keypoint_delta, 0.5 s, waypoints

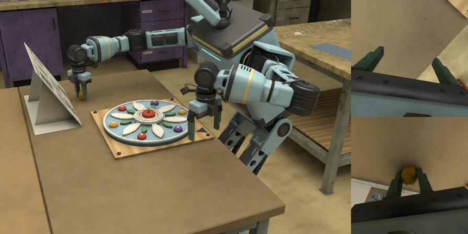R -438 811 1791, 0 100 -1, 81 0 -59, 32. L 107 691 1239, 1 100 0, 76 -1 65, 110. Base. Camera 835, 1 46 89, 100 -1 0

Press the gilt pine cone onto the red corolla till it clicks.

R517426488509501494493501505 B500500500
